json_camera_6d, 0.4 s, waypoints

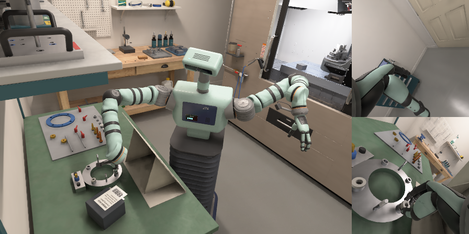R -293 256 1165, -5 86 50, -25 -50 83, 12, tips 12 26 104, 20 51 105, 5 49 105. L 513 106 1020, -5 86 50, -20 -50 84, 81, tips 13 10 103, 18 -89 104, 3 -90 105. Base. Camera 882, 5 -86 -50
{"right": {"position": [-0.293, 0.256, 1.165], "rotation": [-0.968, 0.084, -0.238, -0.248, -0.495, 0.833], "gripper": 0.012, "thumb": [0.012, 0.026, 0.104], "index": [0.020, 0.051, 0.105], "middle": [0.005, 0.049, 0.105]}, "left": {"position": [0.513, 0.106, 1.020], "rotation": [-0.979, 0.060, -0.193, -0.196, -0.499, 0.844], "gripper": 0.081, "thumb": [0.013, 0.010, 0.103], "index": [0.018, -0.089, 0.104], "middle": [0.003, -0.090, 0.105]}, "base": [0.000, 0.000, 0.000]}

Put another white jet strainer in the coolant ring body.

{"right": {"position": [-0.293, 0.258, 1.167], "rotation": [-0.968, 0.084, -0.238, -0.248, -0.495, 0.833], "gripper": 0.000, "thumb": [0.014, 0.039, 0.100], "index": [0.018, 0.043, 0.103], "middle": [0.005, 0.045, 0.103]}, "left": {"position": [0.513, 0.106, 1.020], "rotation": [-0.979, 0.059, -0.193, -0.197, -0.497, 0.845], "gripper": 0.081, "thumb": [0.013, 0.010, 0.103], "index": [0.018, -0.089, 0.104], "middle": [0.003, -0.090, 0.105]}, "base": [0.000, 0.000, 0.000]}
